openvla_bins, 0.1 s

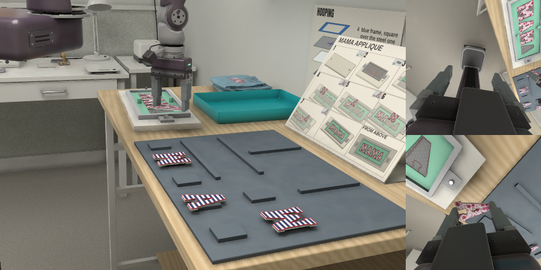R -83 -82 1169, -4 95 31, 92 15 -36, 72. L -438 -382 1276, -4 95 32, 95 13 -28, 94. Base. Camera 386, 3 -95 -32

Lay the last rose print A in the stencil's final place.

124 122 146 129 107 121 192 128 128 128 128 128 128 255 128 128 128
